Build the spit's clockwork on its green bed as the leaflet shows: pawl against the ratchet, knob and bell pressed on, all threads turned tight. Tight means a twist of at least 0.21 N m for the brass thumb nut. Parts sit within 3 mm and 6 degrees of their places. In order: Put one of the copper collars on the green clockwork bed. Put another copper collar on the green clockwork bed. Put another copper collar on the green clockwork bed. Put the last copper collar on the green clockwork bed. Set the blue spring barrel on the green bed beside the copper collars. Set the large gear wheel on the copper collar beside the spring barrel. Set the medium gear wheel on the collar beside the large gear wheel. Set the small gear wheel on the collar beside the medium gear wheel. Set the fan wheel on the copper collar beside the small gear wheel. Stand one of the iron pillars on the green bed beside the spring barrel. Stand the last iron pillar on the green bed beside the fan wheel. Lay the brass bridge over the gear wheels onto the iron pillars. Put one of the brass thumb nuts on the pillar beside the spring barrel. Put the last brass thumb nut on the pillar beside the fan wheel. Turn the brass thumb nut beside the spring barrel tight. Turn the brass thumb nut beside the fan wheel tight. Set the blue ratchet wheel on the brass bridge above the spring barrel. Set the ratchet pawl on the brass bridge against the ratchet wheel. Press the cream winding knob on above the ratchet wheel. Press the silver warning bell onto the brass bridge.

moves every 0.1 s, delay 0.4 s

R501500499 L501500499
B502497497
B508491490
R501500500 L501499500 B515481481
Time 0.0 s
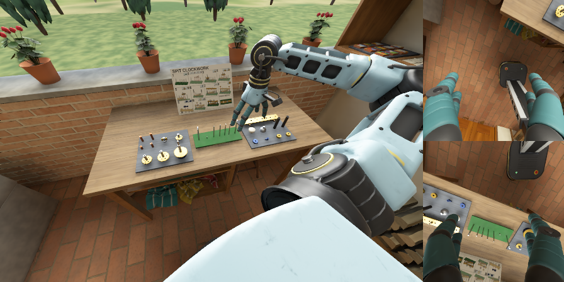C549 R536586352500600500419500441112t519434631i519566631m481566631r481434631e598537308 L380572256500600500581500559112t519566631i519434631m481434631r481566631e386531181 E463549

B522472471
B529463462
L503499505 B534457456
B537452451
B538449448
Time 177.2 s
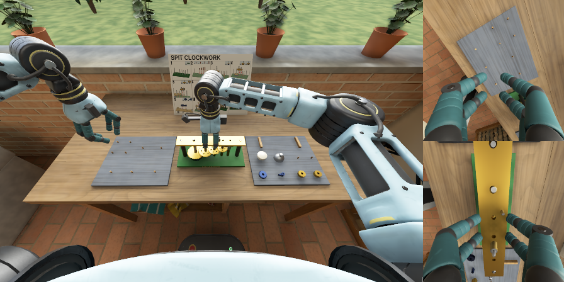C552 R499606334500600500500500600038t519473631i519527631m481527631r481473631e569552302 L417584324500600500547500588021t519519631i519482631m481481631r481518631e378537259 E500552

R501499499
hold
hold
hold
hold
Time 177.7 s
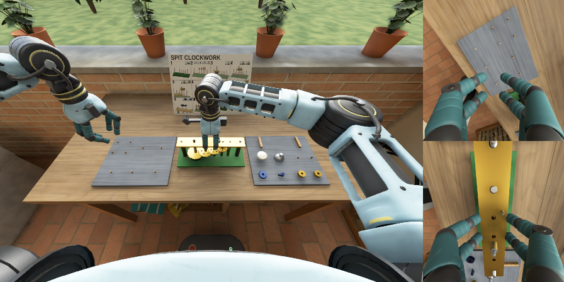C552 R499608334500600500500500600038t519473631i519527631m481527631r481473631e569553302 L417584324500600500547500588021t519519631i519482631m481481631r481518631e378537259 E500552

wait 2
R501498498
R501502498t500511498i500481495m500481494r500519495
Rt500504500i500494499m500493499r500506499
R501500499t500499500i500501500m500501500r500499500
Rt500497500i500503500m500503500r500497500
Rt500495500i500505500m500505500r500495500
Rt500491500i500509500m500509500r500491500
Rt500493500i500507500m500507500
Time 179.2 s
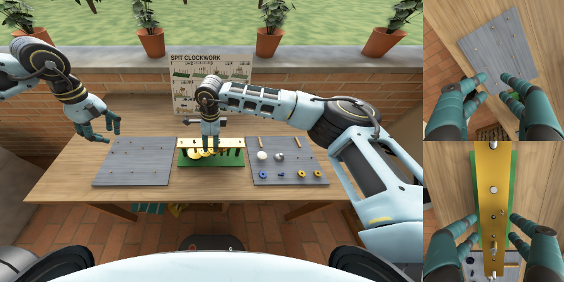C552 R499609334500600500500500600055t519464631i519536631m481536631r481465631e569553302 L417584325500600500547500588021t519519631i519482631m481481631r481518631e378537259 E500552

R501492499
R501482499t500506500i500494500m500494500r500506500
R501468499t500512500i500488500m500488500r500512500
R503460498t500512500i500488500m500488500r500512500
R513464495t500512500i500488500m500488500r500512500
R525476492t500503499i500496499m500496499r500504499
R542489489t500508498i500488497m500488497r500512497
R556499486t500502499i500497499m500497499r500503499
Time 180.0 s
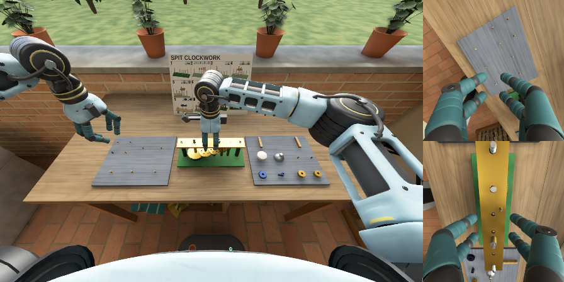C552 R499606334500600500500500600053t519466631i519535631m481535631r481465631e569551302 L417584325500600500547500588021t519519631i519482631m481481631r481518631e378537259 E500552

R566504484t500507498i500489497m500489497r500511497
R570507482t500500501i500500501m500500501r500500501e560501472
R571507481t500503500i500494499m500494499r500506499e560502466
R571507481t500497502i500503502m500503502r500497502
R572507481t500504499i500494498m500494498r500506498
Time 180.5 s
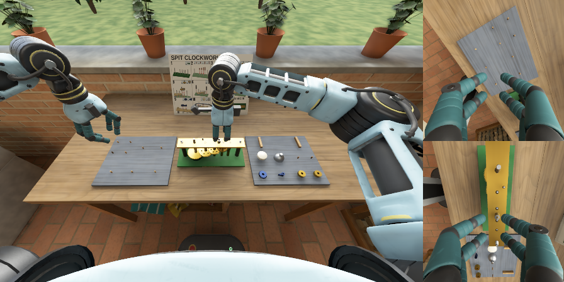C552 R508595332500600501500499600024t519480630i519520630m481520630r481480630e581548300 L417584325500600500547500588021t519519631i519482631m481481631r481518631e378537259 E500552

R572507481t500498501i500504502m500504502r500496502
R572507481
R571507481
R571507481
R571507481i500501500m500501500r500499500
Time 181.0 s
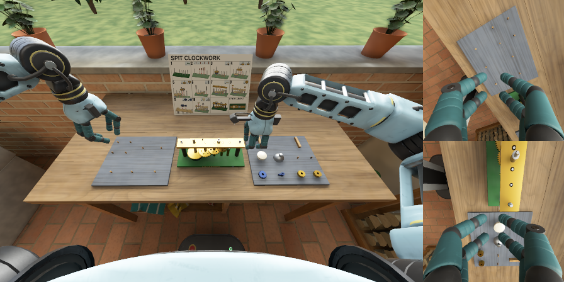C552 R539598324499600501500499600018t519482631i519516630m481516630r481484630e605549285 L417585325500600500547500588021t519519631i519482631m481481631r481518631e377537259 E500552

R571509481
R568513482
R557529485
R544545488
R527555492
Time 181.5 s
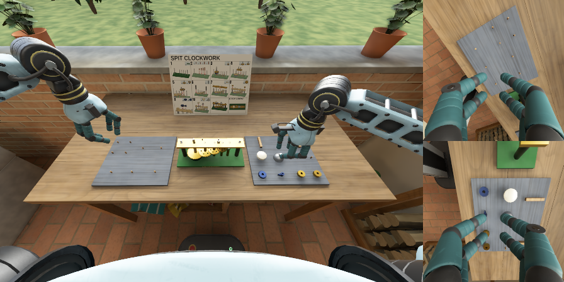C552 R568601317499600501500499600022t519481631i519519631m481519631r481481631e621551262 L417585325500600500547500588021t519519631i519482631m481481631r481518631e377537260 E500552

R514555495
R505542498
R502527498
R500513499
hold
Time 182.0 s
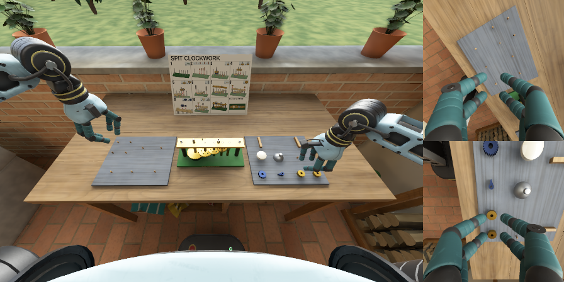C552 R589614311500600500500500600022t519481631i519519631m481519631r481481631e626552245 L417585325500600500547500588021t519519631i519482631m481481631r481518631e377537260 E500552

R500501499
R500500499
hold
hold
hold
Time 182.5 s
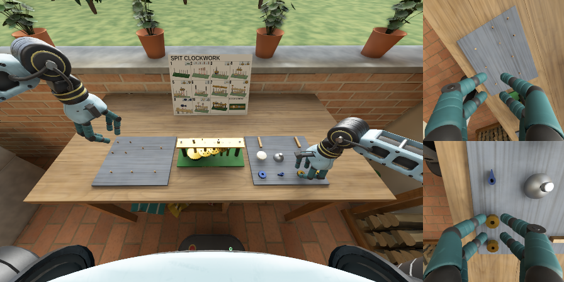C552 R591625311500600500500500600022t519481631i519519631m481519631r481481631e626553245 L417585325500600500547500588021t519519631i519482631m481481631r481518631e377537260 E500552

hold
R499500500
hold
hold
R499499499
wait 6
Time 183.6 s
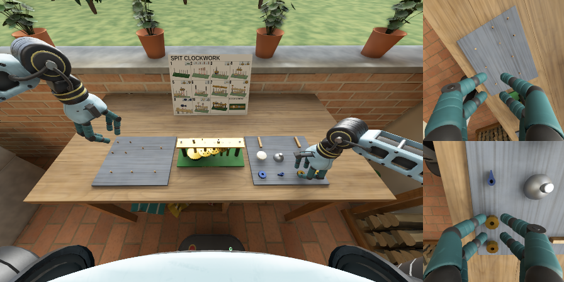C552 R590626311500600500500500600022t519481631i519519631m481519631r481481631e626553245 L417585325500600500547500588021t519519631i519482631m481481631r481518631e377537260 E500552

R500504498
R499508497
R499511497
R500512497
R500510498
R500507499
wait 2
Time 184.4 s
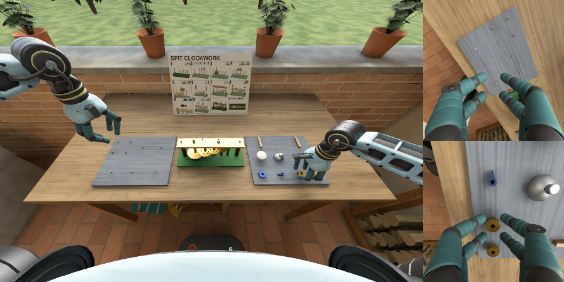C552 R590628311500600500500500600022t519481631i519519631m481519631r481481631e626554246 L417585325500600500547500588021t519519631i519482631m481481631r481518631e377537260 E500552

hold
Rt500505500i500495500m500495500r500505500
hold
Rt500505500i500495500m500495500r500505500
Rt500505500i500495500m500495500r500505500
Rt500505500i500495500m500495500r500505500
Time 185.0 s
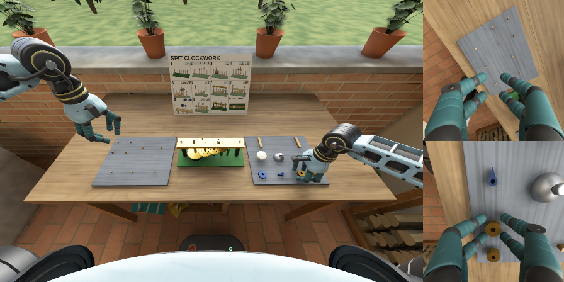C552 R590631310500600500500500600022t519481631i519519631m481519631r481481631e626554246 L417585325500600500547500588021t519519631i519482631m481481631r481518631e377537260 E500552

Rt500505500i500495500m500495500r500505500
Rt500505500i500495500m500495500r500505500
Rt500505500i500495500m500495500r500506500
Rt500505500i500495500m500494500r500506500
Rt500504499i500495498m500494498r500506498
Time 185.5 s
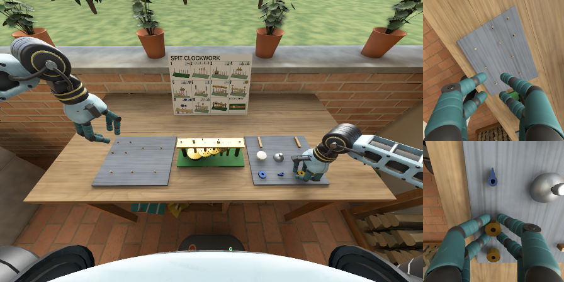C552 R590631310500600500500500600008t519488631i519512631m481512631r481488631e626554246 L417585325500600500547500588021t519519631i519482631m481481631r481518631e377537260 E500552

Rt500507497i500489495m500489495r500511495
Rt500510495i500486493m500486493r500514493
Rt500509496
Ri500490495r500510495
Rm500491496
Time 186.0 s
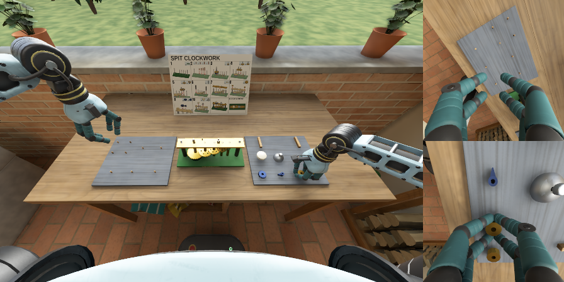C552 R590630310500600500500500600000t519494632i519507632m481507632r481493632e626554246 L417585325500600500547500588021t519519631i519482631m481481631r481518631e377537260 E500552

R500496499
R500489499
R495476500500502500500
R487460502500504500500
R474449504500508500500
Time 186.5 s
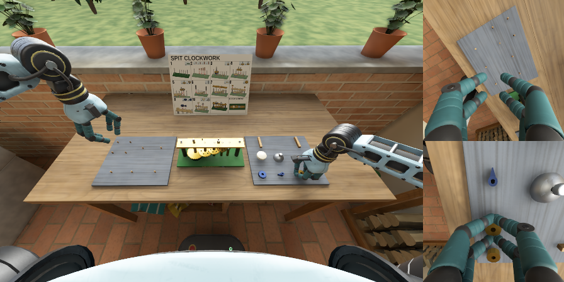C552 R590631310500600500500500600000t519497630i519504630m481503630r481497630e626554246 L417585325500600500547500588021t519519631i519482631m481481631r481518631e377537260 E500552

R462447506500512500500t499507497i500488494m500489494r500512494
R450453508500516500500t499508496i500486493m500487493r500514493e491495536 Le500500500
R441463510500519500500
R435472512500521500500
R432480512500522500500i500487493r500513493
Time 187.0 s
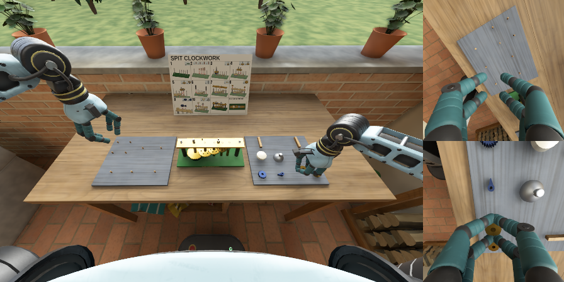C552 R587620311500600501504499600000t519497630i519504630m481503630r481497630e626553246 L417585325500600500547500588021t519519631i519482631m481481631r481518631e377537260 E500552

R431484512500522501500m500488493
R431486512500522501500e463496557
R430487512500522501500i500486493m500487493r500514492e456494554
R430487512500522501500t499509496r500515492e452494551
R430488512501523501500m500486493e448493546
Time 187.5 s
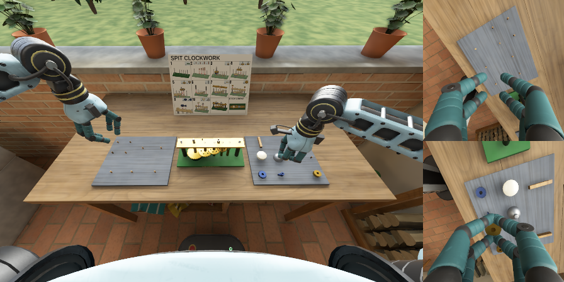C552 R563605316501600500531499595000t519497630i519503630m481503630r481497631e620552265 L417585325500600500547500588021t519519631i519482631m481481631r481518631e377537260 E500552

R430487511501523501500t499508496i500487493m500487493r500513493
R431487511501523501500t499506497i500490495m500491495r500510495
R431487512501522501500t499505497r500510495
R431487512501522501500t499507497i500488494m500489495r500512494
R431488512501522501500
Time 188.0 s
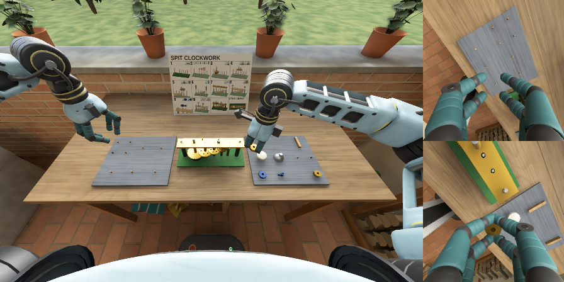C552 R535599322501600500559500581000t519498630i519504631m481503630r481497630e602550287 L417584325500600500547500588021t519519631i519482631m481481631r481518631e377537260 E500552

R431487512501523501500m500488494
R431487512501523501500t499505498i500491496m500492496r500509496
R432488512501522501500t499504498i500492496m500493496r500508496
R434489512502521501500i500492497m500494497
R442497510502519501500
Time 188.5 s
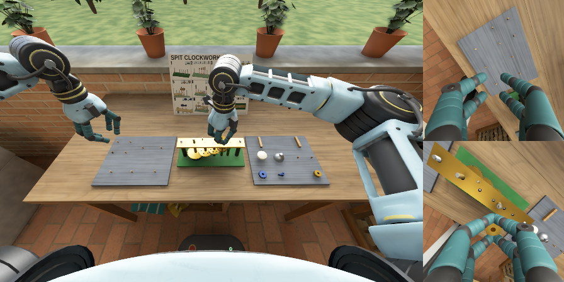C552 R506594327501600499581500558000t520498630i519504630m481502630r481497631e577546301 L417584325500600500547500588021t519519631i519482631m481481631r481518631e377537259 E500552

R456510508502515501500i500491496m500493497
R472521505502510501500
R486527503i500492496
R496526502
R500519501
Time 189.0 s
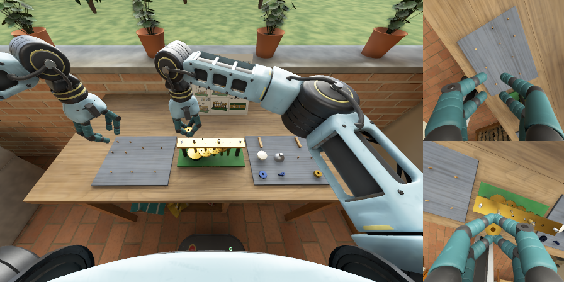C552 R480589332501600499594500533000t519497631i519504631m481502630r481497631e547543302 L417584325500600500547500588021t519519631i519482631m481481631r481518631e378537259 E500552

R501511500
Rt499503498i500494497m500495497r500506497
Rt499503499i500495498m500496498r500505498
R502500499m500495498r500506498
Rt499504498i500493497m500494497r500507497
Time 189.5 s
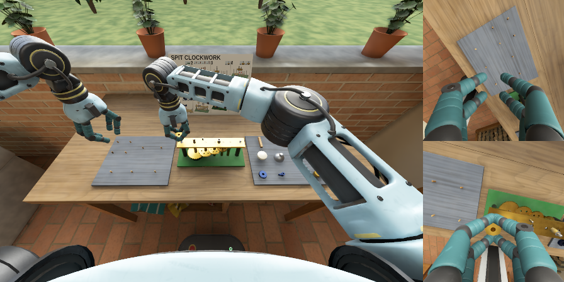C552 R470598334501600500598499522000t519497631i519504631m481503630r481497631e539547300 L417584325500600500547500588021t519519631i519482631m481481631r481518631e378536260 E500552

Rt499503499i500495498m500496498r500505498
hold
hold
R502499498
Rt499502499i500496498m500497499r500503498
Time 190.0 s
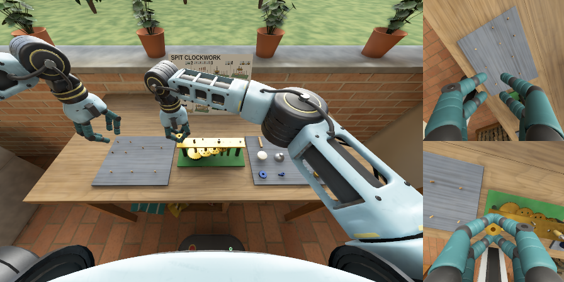C552 R470600335500600500598500522000t519497631i519504631m481503631r481496631e540547300 L417584325500600500547500588021t519519631i519482631m481481631r481518631e378537259 E500552

hold
hold
hold
Ri500495498m500496498r500505498
hold
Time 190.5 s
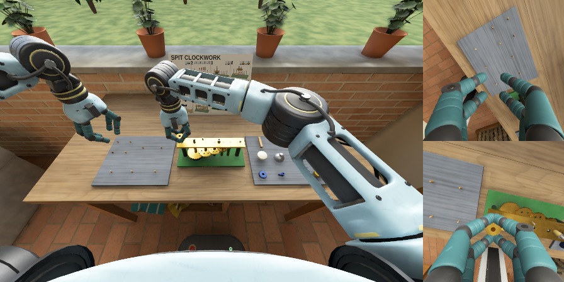C552 R471600334500600500598500522000t519497631i519504631m481503631r481496631e540547300 L417584325500600500547500588021t519519631i519482631m481481631r481518631e378537259 E500552

hold
R502500498
R503501498
R503505498
R503508499
R502510499
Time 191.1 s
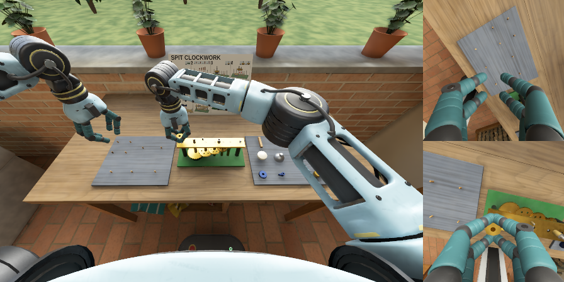C552 R471600334500600500598500522000t519496631i519504631m481503631r481496631e540547300 L417584325500600500547500588021t519519631i519482631m481481631r481518631e378537259 E500552

R501509499
R501506499
R501503499
hold
hold
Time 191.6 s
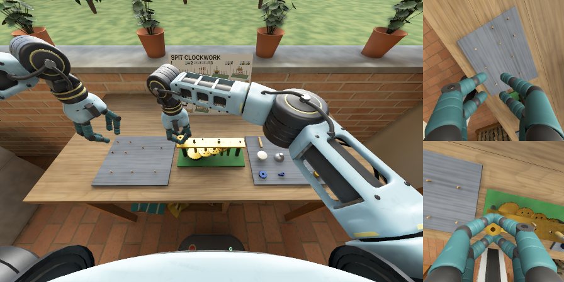C552 R471603334500600500598500522000t519496631i519504631m481503631r481496631e541549301 L417584325500600500547500588021t519519631i519482631m481481631r481518631e378537259 E500552

hold
R501500499t499501499i500497498m500498499r500503499
Rt499494500i500504499m500505500r500496500
Rt499487500i500512500m500513500r500488500
Rt499485500i500514500m500515500r500486500
Rt500487500i500514500m500515500r500485500
Rt500495500i500508500m500508500r500492500
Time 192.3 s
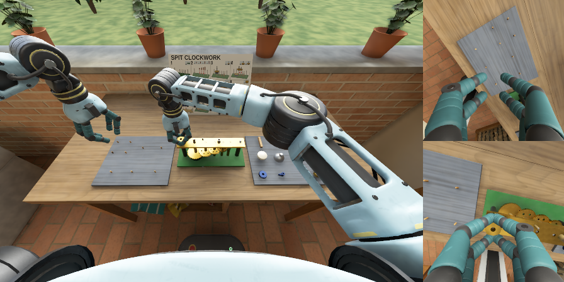C552 R471604334500600500598500522000t519496631i519504631m481503631r481496631e541549301 L417584325500600500547500588021t519519631i519482631m481481631r481518631e378537259 E500552

Ri500503500m500503500r500497500
hold
hold
hold
R502492498
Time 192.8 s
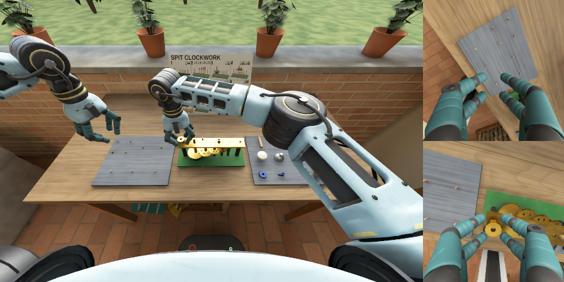C552 R471605334500600500598500522023t519480631i519519631m481519631r481481631e540550301 L417584325500600500547500588021t519519631i519482631m481481631r481518631e378537259 E500552

R505483498
R514471496500499500500
R526464494500497500500
R543470491500495500500
R556482490499493500500
R566496488499493500500
R569504488499492499500
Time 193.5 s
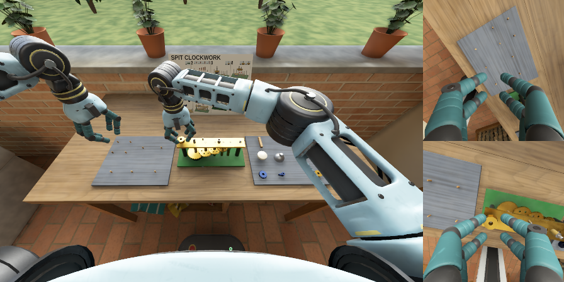C552 R473600334500600501598500522022t519481631i519519631m481519631r481480631e542547301 L417584325500600500547500588021t519519631i519482631m481481631r481518631e378537259 E500552

R570509487499492499500
R570511486499492499500
R570512486499492499500
R571512486499492499500
R571512487499491499500
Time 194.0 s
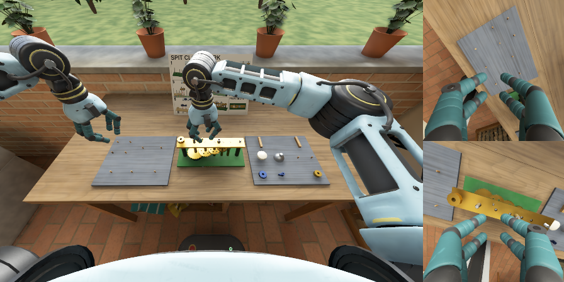C552 R496594330499600501595500532022t519481631i519519631m481519631r481481631e566545303 L417584325500600500547500588021t519519631i519482631m481481631r481518631e378537259 E500552

R571512487498491499500
R570512487498491499500
R570512487499492499500
R570512487499492499500
R570512486499492499500
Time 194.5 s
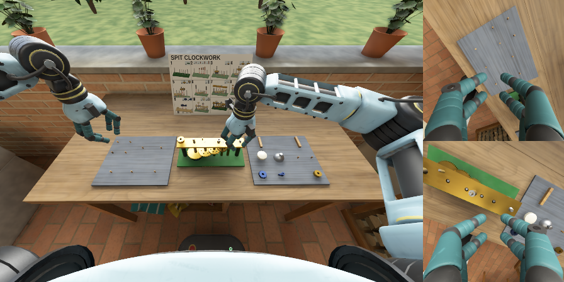C552 R525598325499600501590500543022t519481631i519519631m481519631r481481631e593548294 L417584325500600500547500588021t519519631i519482631m481481631r481518631e377537259 E500552

R570512486499492499500
R570512486499492499500
R570512487500492500500
R570511487500492500500
R570511487500491499500
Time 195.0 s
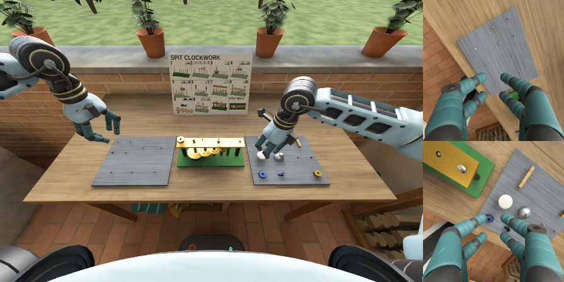C552 R550603320500600501585500552022t519481631i519519631m481519631r481481631e613551276 L417584325500600500547500588021t519519631i519482631m481481631r481518631e377537260 E500552

R570511487500491499500
R568511487500492499500
R565512488500493499500
R554519489500494499500
R542527492500495499500
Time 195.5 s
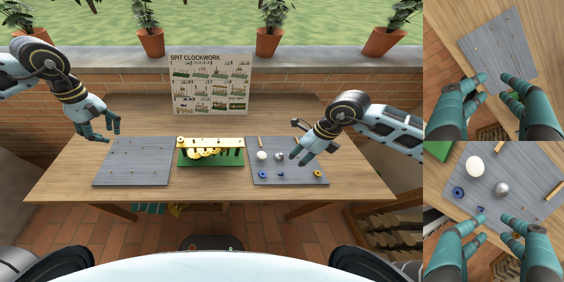C552 R579608315499600501579500562022t519481631i519519631m481519631r481481631e624552253 L417584325500600500547500588021t519519631i519482631m481481631r481518631e377537260 E500552

R525533495
R513533497
R504526498
R501517498
hold
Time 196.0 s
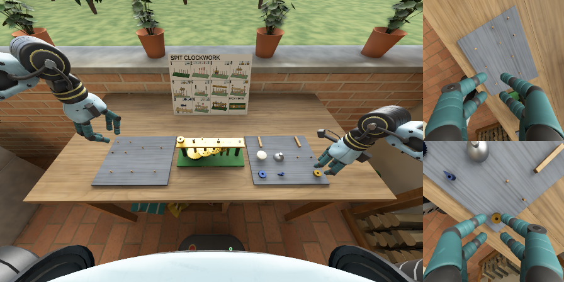C552 R605616311499600501572500570022t519481631i519519631m481519631r481481631e627551238 L417584325500600500547500588021t519519631i519482631m481481631r481518631e377537260 E500552

hold
R499500499500500500500
hold
hold
hold
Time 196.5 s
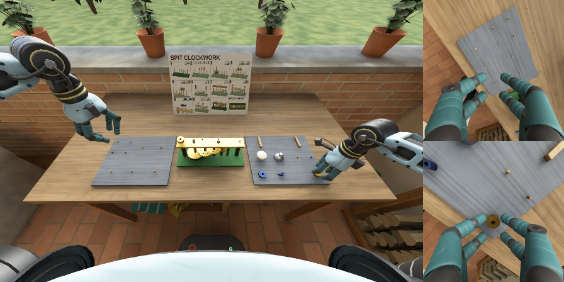C552 R607625310500600500571500570022t519481631i519519631m481519631r481481631e627551238 L417584325500600500547500588021t519519631i519482631m481481631r481518631e377537260 E500552

hold
hold
R499499500
R498500500
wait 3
R500499499
hold
hold
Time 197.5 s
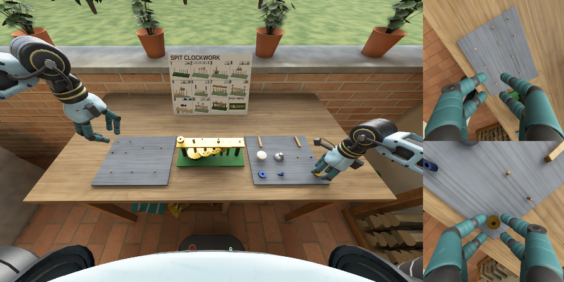C552 R606625310500600500571500570022t519481631i519519631m481519631r481481631e627552239 L417584325500600500547500588021t519519631i519482631m481481631r481518631e377537260 E500552

R500503499
R500507499
R500511499
R500512500
R500510499
R500507499
hold
R500501499
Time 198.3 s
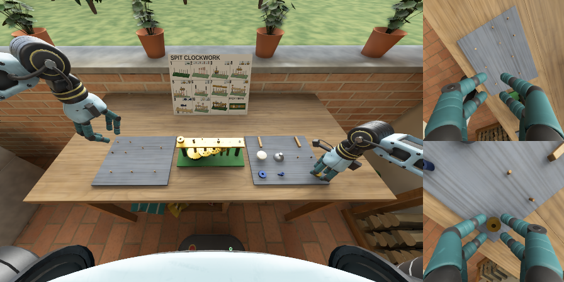C552 R606628310500600500571500570022t519481631i519519631m481519631r481481631e627552239 L417584325500600500547500588021t519519631i519482631m481481631r481518631e377537260 E500552

hold
Rt500505500i500496500m500496500r500504500
hold
Rt500505500i500496500r500504500
Rt500505500i500496500m500496500r500504500
Rt500505500i500496500m500496500r500504500
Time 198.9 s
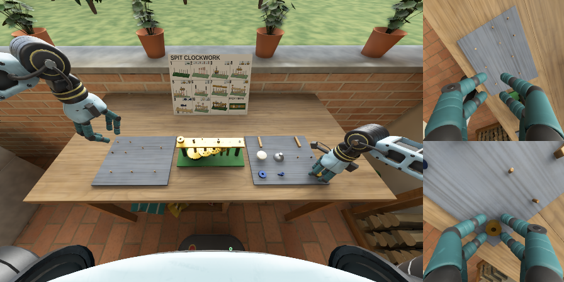C552 R606630310500600500571500570022t519481631i519519631m481519631r481481631e627552240 L417584325500600500547500588021t519519631i519482631m481481631r481518631e377537260 E500552

Rt500505500i500496500r500504500
Rt500505500i500496500m500496500r500504500
Rt500505500i500496500m500496500r500504500
Rt500505500i500496500r500504500
Ri500496500m500496500r500504500
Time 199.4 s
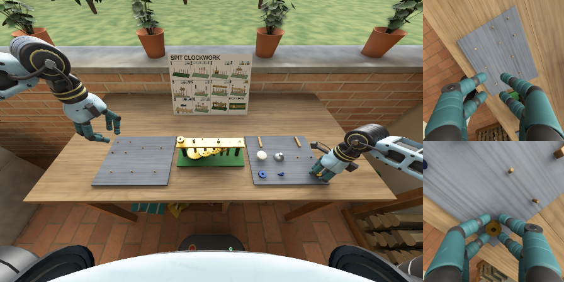C552 R606630310500600500571500570009t519488631i519514631m481514631r481486631e627552240 L417584325500600500547500588021t519519631i519482631m481481631r481518631e377537260 E500552

Ri500496500m500496500r500505500
Ri500495500m500496500r500505500
Ri500498500m500495500
Rt500505498i500494497m500494498r500506497
Rt500509496i500487494m500488494r500512494
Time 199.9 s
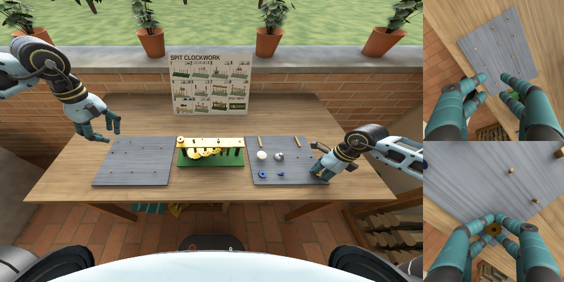C552 R606630310500600500571500570000t519495631i519509631m481510631r481491631e627552240 L417584325500600500547500588021t519519631i519482631m481481631r481518631e377537260 E500552

Rt500512494i500482491m500483491r500517491
hold
Rt499507496i500489494m500490494r500511494
Rt499505498i500491496m500493497r500508496
hold
Rt499505498m500493497
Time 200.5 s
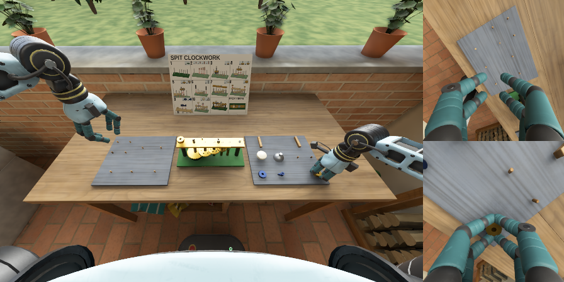C552 R606630310500600500571500570000t519498630i519504630m481504630r481497630e627552240 L417584325500600500547500588021t519519631i519482631m481481631r481518631e377537260 E500552

hold
R500497499t499504498i500492496m500494497r500507497 L500500499500499500500r500501500
R498488500500499500500 L504500500500495500500
R495478501500497500500 L509502501501489500500
R484474504500490500500 L517504502501479500500e506491510
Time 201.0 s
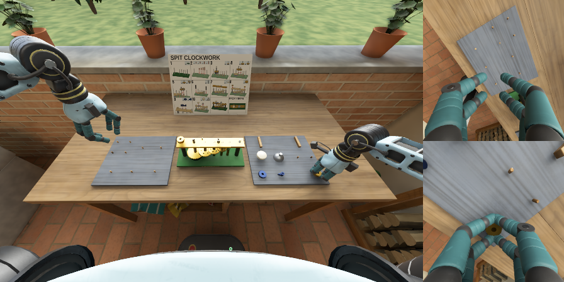C552 R606630310500600500571500570000t519499630i519504630m481504630r481497630e627552240 L417584325500600500547500588021t519519631i519482631m481481631r481518631e377537260 E500552

R471476507500483500500 L525506503500468500500
R454478513500473500500 L532507505500460500500
R442478517500466500500e494503539 L536508506500455500500
R433477519500461500500e491501547 L538509507500453499500
R430476519500459500500 L538509506501452499500
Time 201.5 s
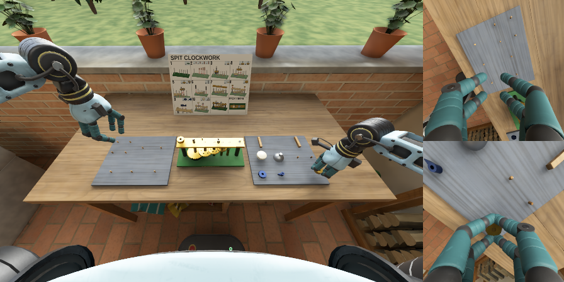C552 R605625311500600500569500573000t519499630i519504630m481504630r481497630e627552240 L419585326500600500537500593021t519519631i519482631m481481631r481519631e378536261 E500552

R429476519500458500500 L539509506501452499500
R429475519500457500500 L539508506501452499500e523486525
R429475520500457500500t499505497i500490495m500492496r500509495 L539508506500452499500
R429476520500458501500t499506496i500489494m500491495r500510494 L539508506500452499500
R429476520500458501500t499507496i500487493m500489494r500512493 L539509506500452499500
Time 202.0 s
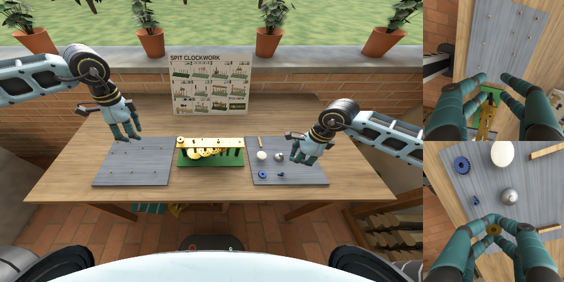C552 R579615319500600500522500597000t519499630i519504630m481504630r481497630e624553254 L435589328499600500469500595021t519519631i519482631m481481631r481519631e384530270 E500552

R429476519500458501500t499508496i500486492m500488493r500513493 L539509506501452499500
R432477518501460501500i500486493m500488494 L539509506501452499500
R438480516501464501500 L538508506501453499500e532490521
R453486512501472500500 L537508505500455499500
R469494507501481500500 L534508505500459499500
